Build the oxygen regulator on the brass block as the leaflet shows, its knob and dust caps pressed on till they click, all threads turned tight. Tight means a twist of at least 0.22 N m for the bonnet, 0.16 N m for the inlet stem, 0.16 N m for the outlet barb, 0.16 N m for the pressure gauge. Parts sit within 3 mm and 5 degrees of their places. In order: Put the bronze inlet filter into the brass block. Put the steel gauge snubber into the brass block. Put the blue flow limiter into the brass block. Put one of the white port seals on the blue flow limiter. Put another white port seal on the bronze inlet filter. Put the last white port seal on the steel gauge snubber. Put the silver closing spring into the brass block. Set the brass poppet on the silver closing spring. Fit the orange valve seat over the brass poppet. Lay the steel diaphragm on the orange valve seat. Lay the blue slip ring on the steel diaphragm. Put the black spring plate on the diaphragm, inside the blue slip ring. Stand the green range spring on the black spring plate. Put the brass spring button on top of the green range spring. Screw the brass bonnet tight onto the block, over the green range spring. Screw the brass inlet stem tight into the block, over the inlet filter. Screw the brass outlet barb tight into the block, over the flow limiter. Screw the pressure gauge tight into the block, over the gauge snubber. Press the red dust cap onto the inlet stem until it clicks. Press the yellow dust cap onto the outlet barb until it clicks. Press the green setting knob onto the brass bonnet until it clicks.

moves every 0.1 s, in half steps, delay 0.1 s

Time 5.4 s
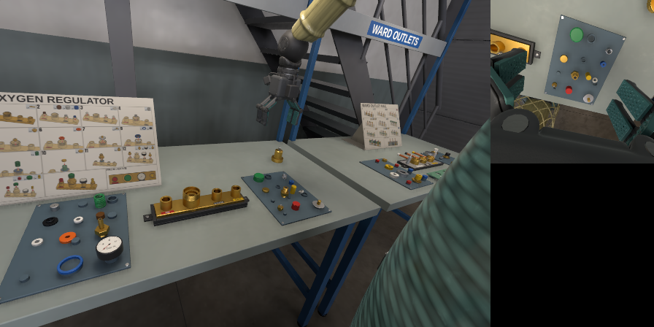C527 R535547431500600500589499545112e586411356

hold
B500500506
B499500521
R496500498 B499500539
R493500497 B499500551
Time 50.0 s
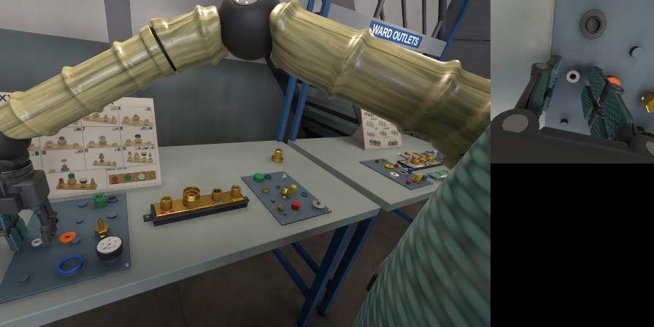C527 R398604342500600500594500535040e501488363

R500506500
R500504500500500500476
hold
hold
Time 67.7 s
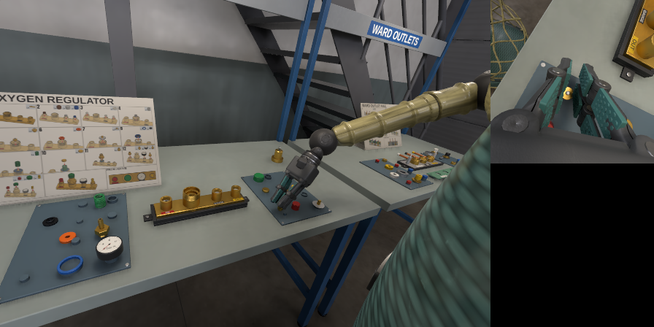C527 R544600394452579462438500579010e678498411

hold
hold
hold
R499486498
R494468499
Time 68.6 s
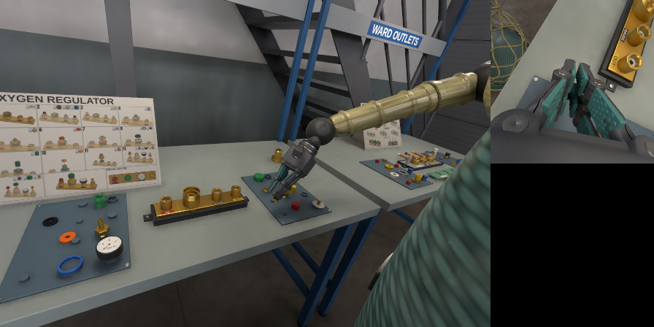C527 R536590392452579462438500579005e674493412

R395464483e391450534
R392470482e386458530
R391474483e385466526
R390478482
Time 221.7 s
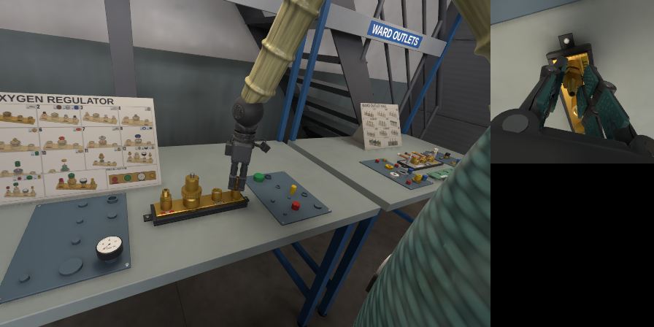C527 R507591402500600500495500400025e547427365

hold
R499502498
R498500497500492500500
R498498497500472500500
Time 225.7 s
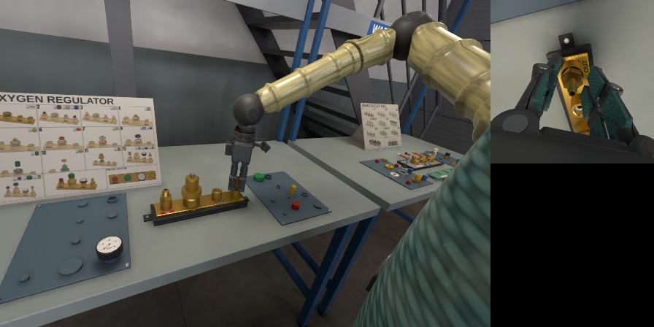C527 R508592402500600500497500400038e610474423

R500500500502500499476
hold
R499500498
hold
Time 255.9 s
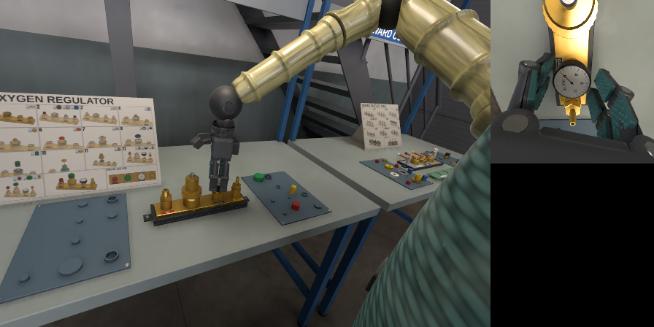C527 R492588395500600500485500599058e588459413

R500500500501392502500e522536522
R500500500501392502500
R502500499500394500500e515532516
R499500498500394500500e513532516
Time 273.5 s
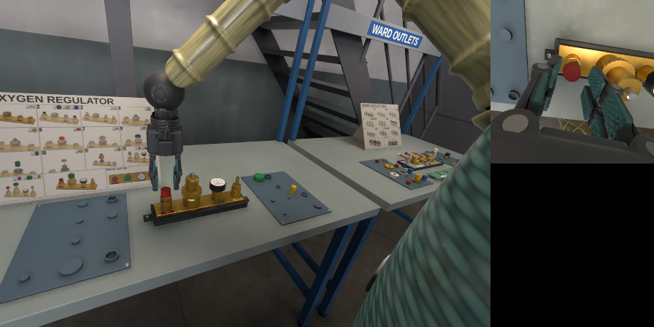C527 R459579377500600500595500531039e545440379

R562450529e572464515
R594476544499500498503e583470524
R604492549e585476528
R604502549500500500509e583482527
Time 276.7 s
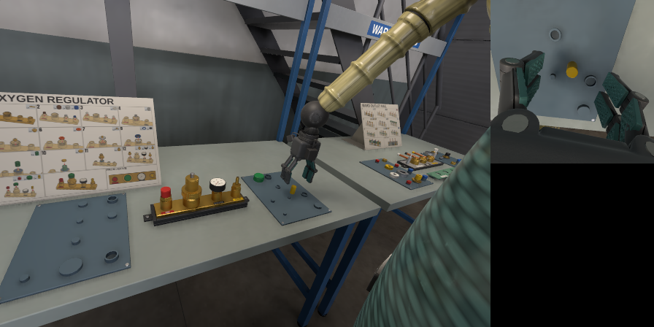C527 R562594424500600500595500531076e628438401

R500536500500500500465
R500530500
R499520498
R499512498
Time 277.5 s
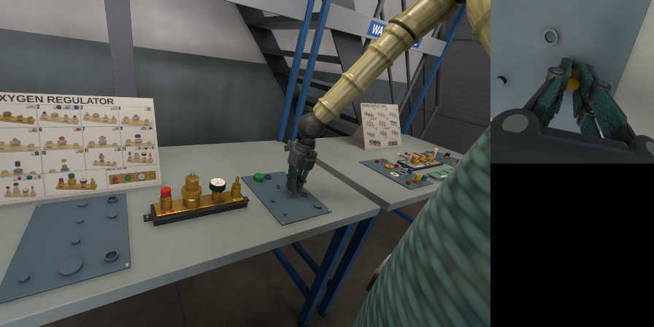C527 R562602424500600500595500531014e621442405

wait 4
R499500498
hold
hold
R499482498e520496494
R495464496
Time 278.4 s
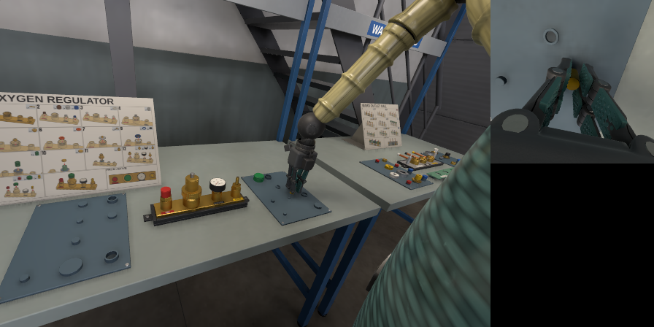C527 R562602424500600500595500531014e621442404

R479444490
R459434482
R434434472e485468477
R415442465e466474482
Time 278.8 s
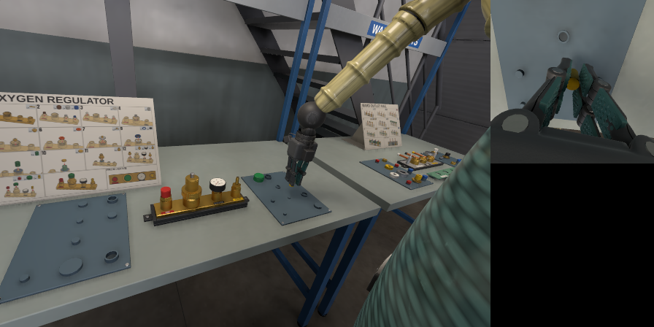C527 R559594423500600500595500531014e624437400

R405452462e447478485
R400460458e438482486
R399466456e432486488
R399472456e429490487
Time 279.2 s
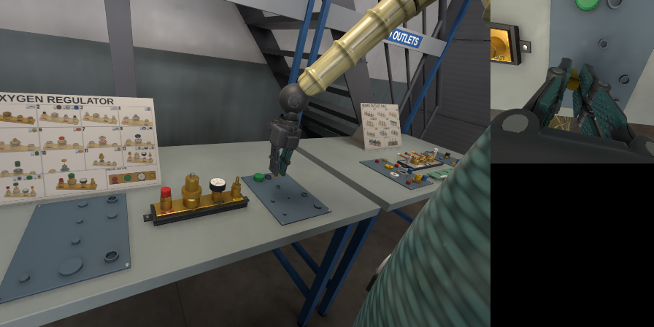C527 R538581414501600500595499531014e613431396

R404478460e430494489
R412484465e436498490
R425488470e445500493
R440494475e456502495
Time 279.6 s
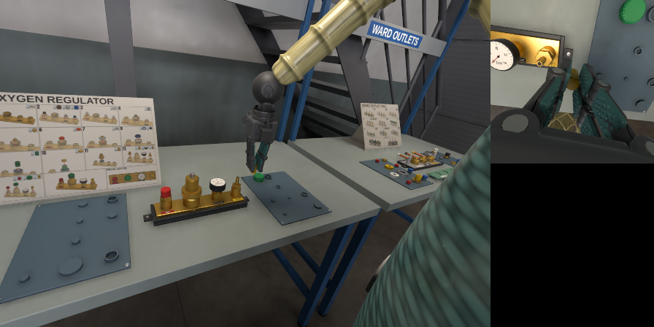C527 R517576406501600500595499531014e597429393

R460500483
R476506489
R489508495
R497508499
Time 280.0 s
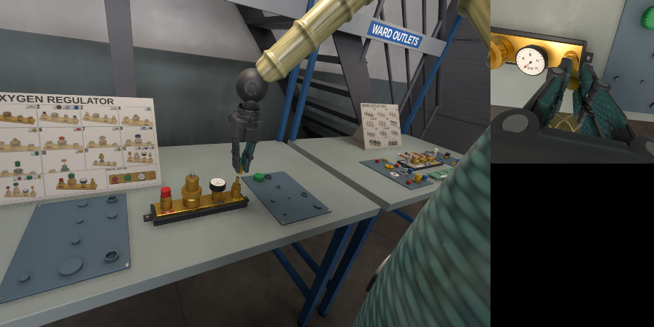C527 R508576402501600500595499531014e589430392

R500504500
hold
hold
R500510500
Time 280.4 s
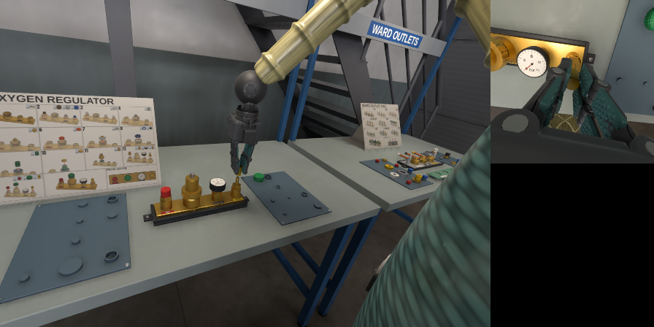C527 R507577402500600500595500531014e588431392

R500522500
R500530500
R500530500
R500532500
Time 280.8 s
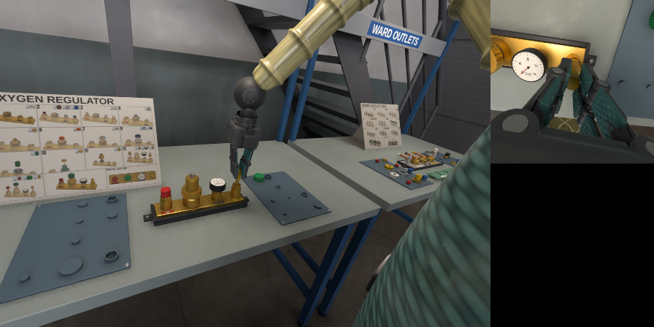C527 R507581402500600500595500531014e585432393

R500530500e483516511
R499526498
R502522499
R499520498
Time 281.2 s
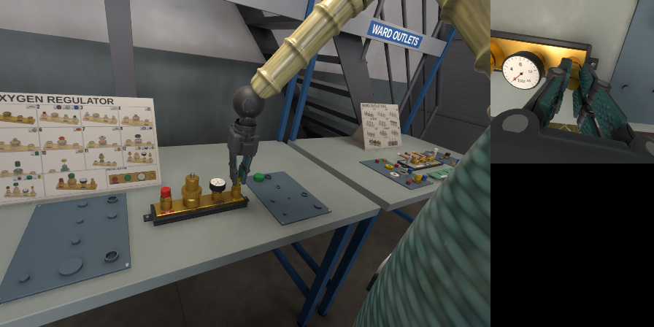C527 R508586402500600500595500531014e582435394

hold
hold
R500512500
R500506500
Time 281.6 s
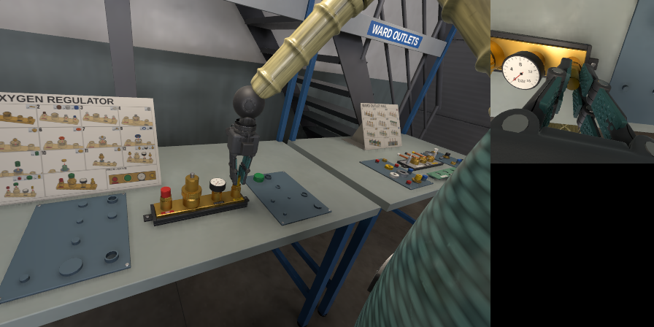C527 R507586402500600500595500531014e581435394

R500502500
R499498498
R499496498
R499494498
hold
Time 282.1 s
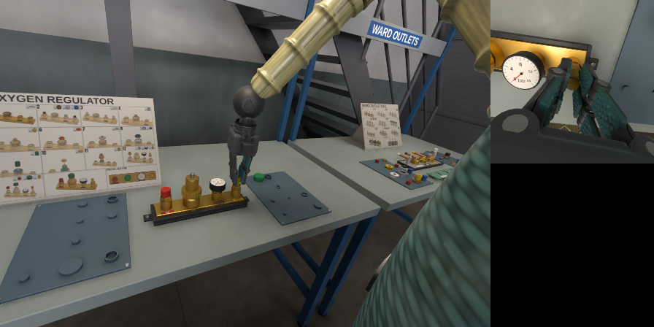C527 R507586402500600500595500531014e581434394

hold
R499494498500498500516
hold
hold
hold
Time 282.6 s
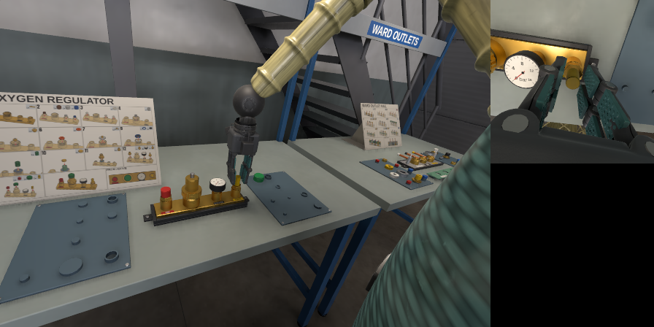C527 R507585402500600500595500531031e582434394

R501492502
R500476500
R509466513500514500500e531486496
R524466539500540500500
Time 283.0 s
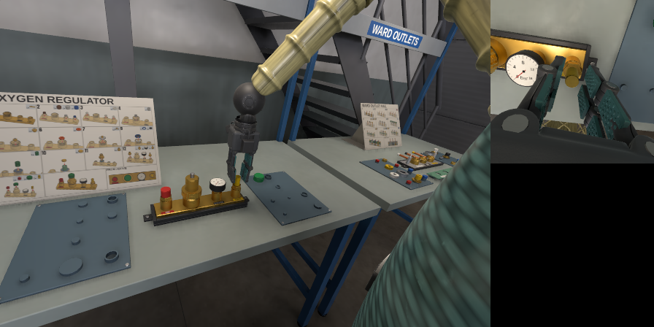C527 R507583402500600500595500531030e583433393

R540480567500564500532
R547498586500580500500e518490495
R552512593499590498540e508502502
R553522595499592498521e496506505
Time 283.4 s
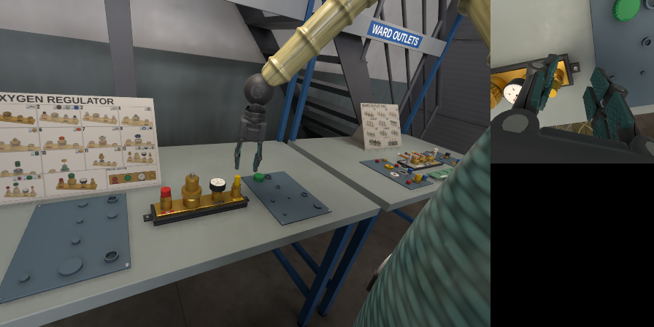C527 R515579415500600500599500489059e589430392

R551530591500586500500e487510506
R546534580502576499500e482516512
R537536564502562499500e480520513
R526538547502546499500
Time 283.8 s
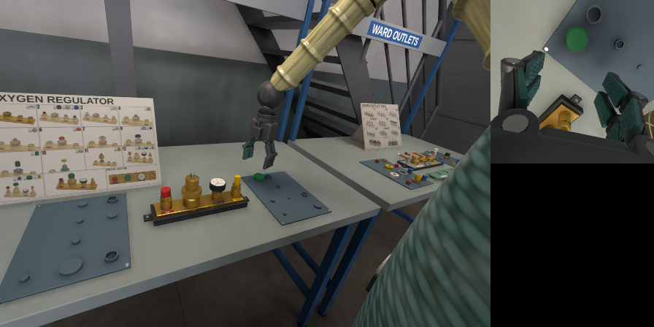C527 R526585434500600499573500432080e588433394

R518538527502528499500
R507530510502512499500
R501520502
R499512498
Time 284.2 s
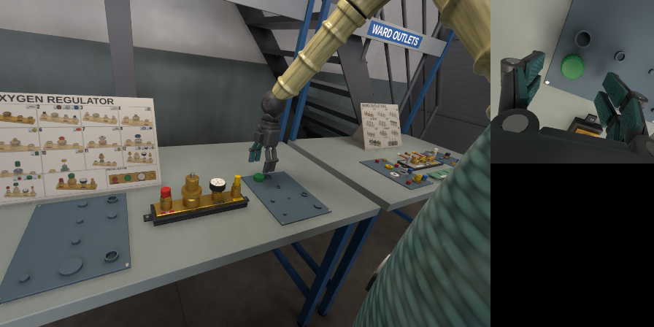C527 R530592441500600500555500417080e584437397

R499506498
hold
R500500500
hold
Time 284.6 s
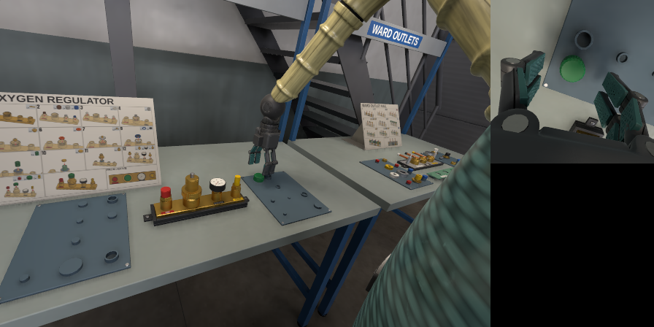C527 R530594441500600500555500417080e583438398

hold
R500512500500500500476
R500524500
R500534500
R500534500
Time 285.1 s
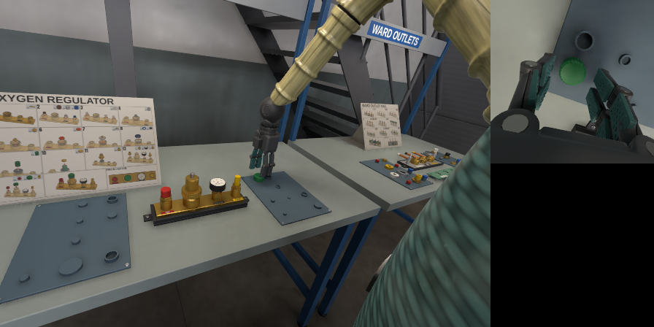C527 R530598441500600500555500417056e582439399

R499528498
R499520498e498514511
R499510498e506508508
R500504500500500500472e502504503
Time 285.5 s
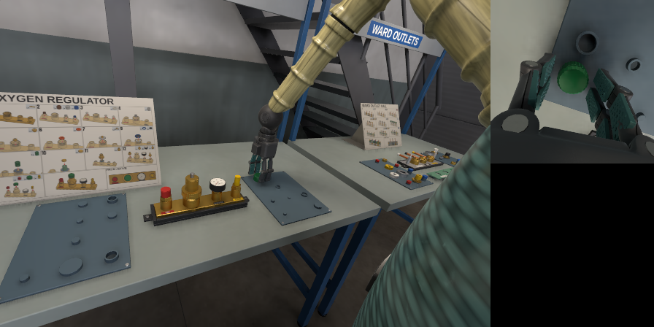C527 R530603441500600500555500417056e579443401

R502502499
hold
R499500498
hold
hold
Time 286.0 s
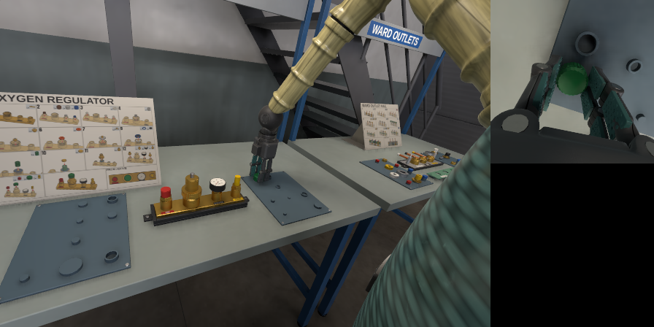C527 R530604441500600500555500417039e579444401

R499484498
R498466497
R487442487500494500500
R472430473500484500500
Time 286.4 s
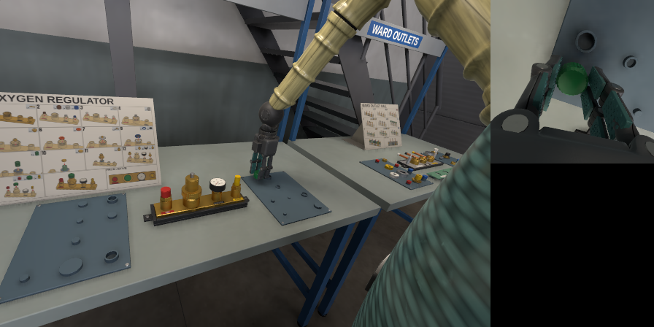C527 R530599441500600500556500417039e580442400

R456428455500476500500
R443434439500468500500e503462465
R433442431500464500500e496468469
R429450429500462500500e490476473
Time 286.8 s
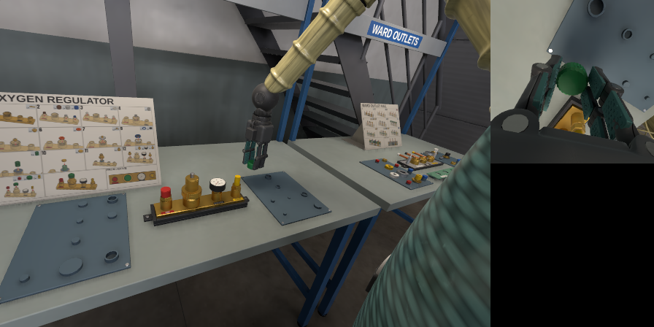C527 R519584430500600501571500430039e582432392

R426458424498460501500
R423462424498458501500
R423466424498458501500
R424470421498458501500e473496484
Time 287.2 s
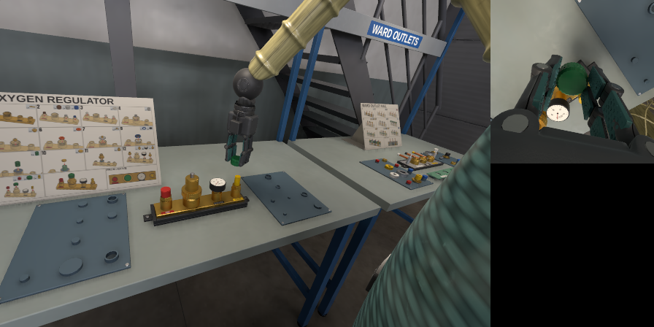C527 R503575415500600500589500454039e578427386

R424474421500458500500e472500487
R425478423500460500500
R428482428498462501500
R435484435498464501500
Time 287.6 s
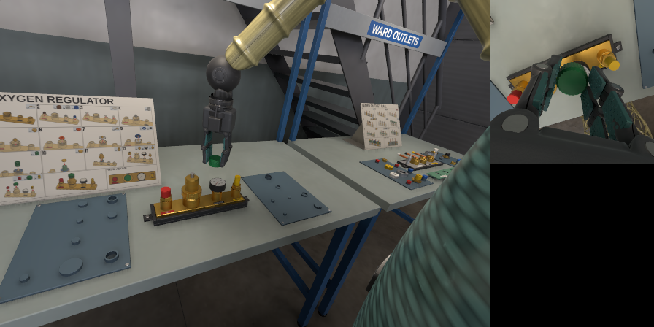C527 R487570398500600501599500483039e570427381

R448488446498470501500e473510496
R457494457498476501500e478510500
R471500471498484501500e484510501
R483504482500492500500e487508502
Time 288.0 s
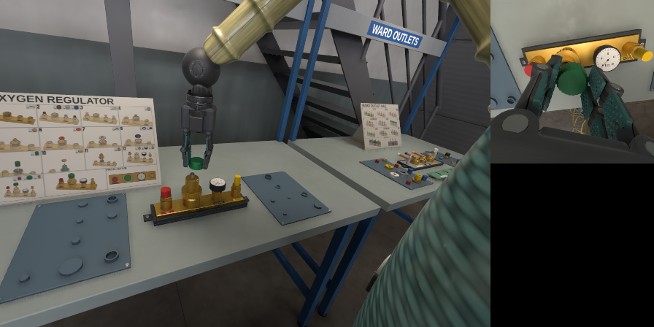C527 R476568387500600500600500504039e564428380

R492506491500496500500e492506503
R496506498
R500504500
hold
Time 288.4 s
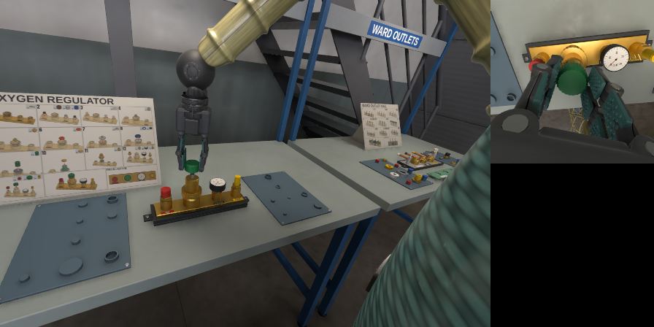C527 R475569386500600500600500507039e562429380

hold
hold
R500508500
R500518500
R500524500
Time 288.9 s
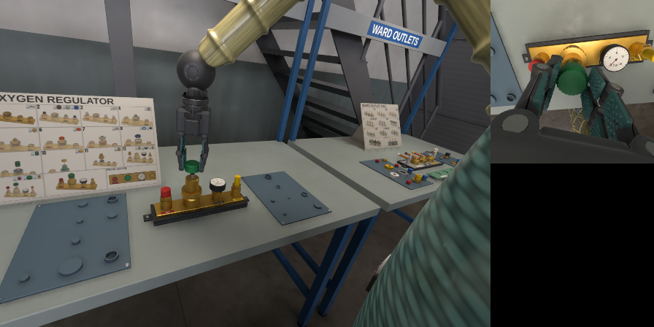C527 R475570386500600500600500507039e561430380

R502524499
R502524499501500502500
R499524498
R499520498
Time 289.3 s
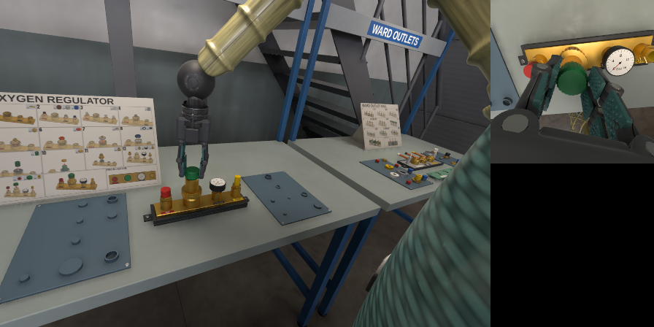C527 R475575386500600500600500507039e558431380

R499522498
hold
hold
R500514500e499510510
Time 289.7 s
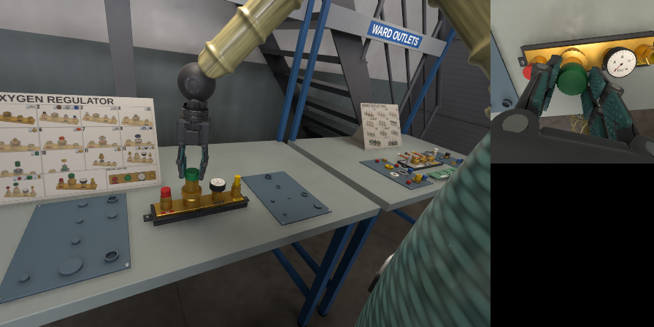C527 R475576386499600501600500506039e557432380

R500506500
R500502500
R499496498
R499494498
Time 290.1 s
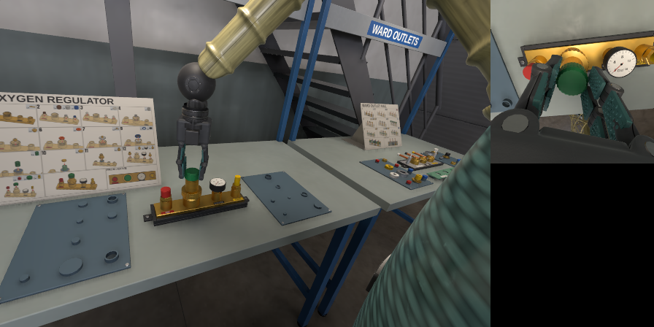C527 R475576386500600500600500506039e558432380

hold
R499492498
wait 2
R499492498500500500516
hold
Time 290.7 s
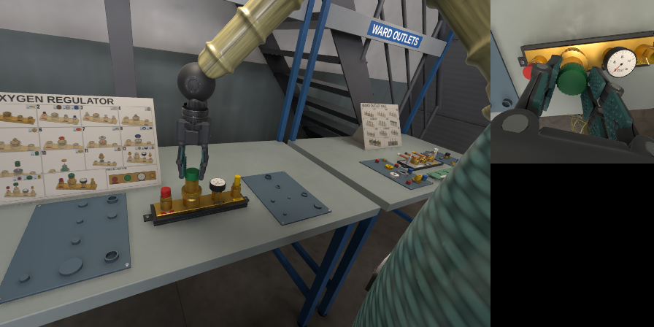C527 R475576386500600500600500506039e558432380

hold
hold
R503498501499500498505
R502486499
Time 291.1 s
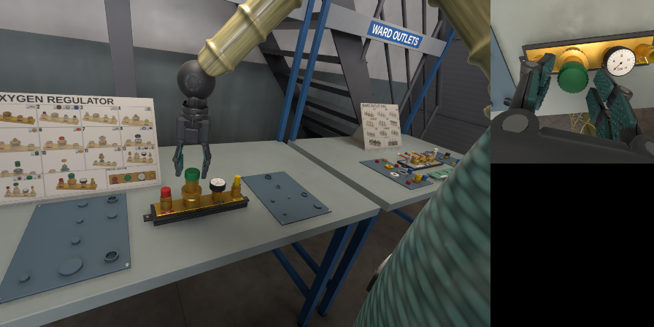C527 R475575386500600500600500506058e559431380

R500468500500500500512
R500452500
R500440500500500500516e536478496
R500432500e540478495
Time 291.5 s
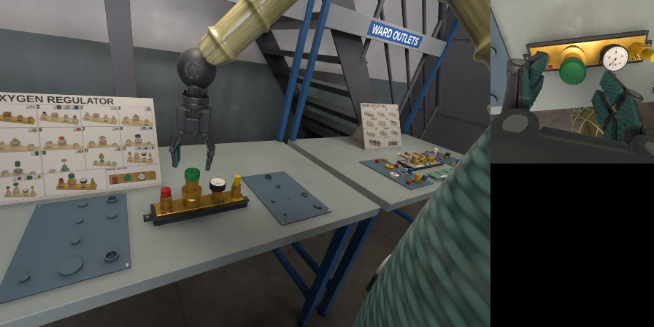C527 R475567386500600500600500506076e562428379

R500432500500500500517
R500434500
R500444500499500498511
R500452500
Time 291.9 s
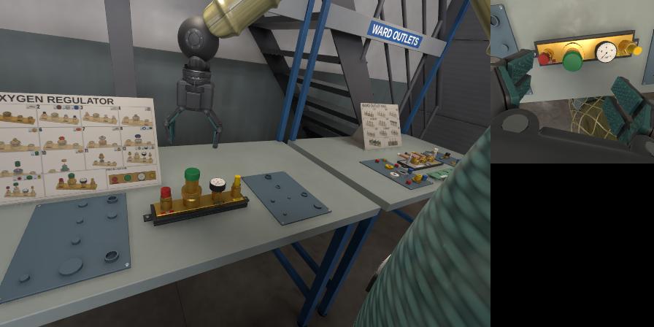C527 R475552386500600500600500506103e570423377

R500464500500500500505e518490498
R499474498
R499484498
hold
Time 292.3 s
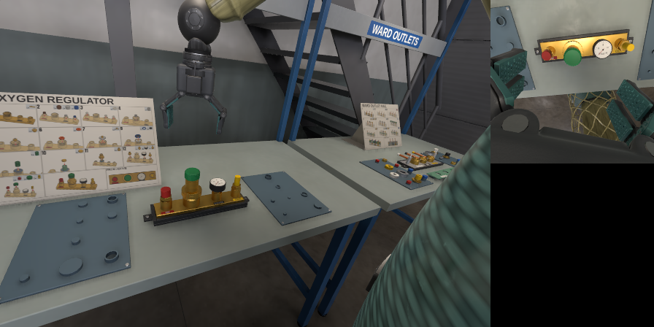C527 R475545385500600500600500506112e574420375

hold
hold
hold
hold
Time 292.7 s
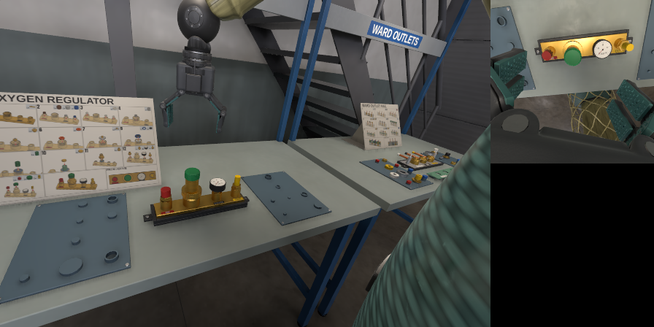C527 R475545386500600500600500506112e574420375

hold
hold
hold
hold
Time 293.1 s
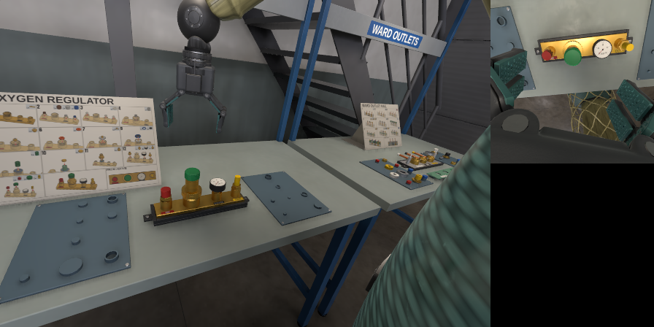C527 R475545386500600500600500506112e574420375

hold
hold
hold
hold
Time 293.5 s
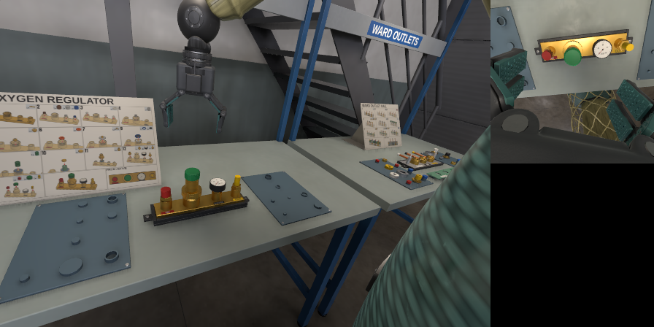C527 R475545386500600500600500506112e574420375

done
